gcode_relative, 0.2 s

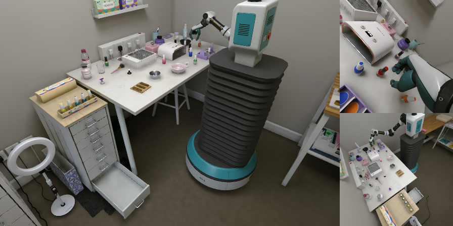R 586 -411 858, 5 1 -100, 96 28 6, 24, tips 14 27 125, 23 65 125, 7 66 126, -10 40 66, -22 39 60. Base. Camera -351 1149 1456, 48 -62 -62, -79 -61 1

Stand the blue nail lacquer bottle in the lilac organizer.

G91 G1 X30.7 Y-2.4 Z1.0 A0.1 B-0.4 C-7.6 S23.8
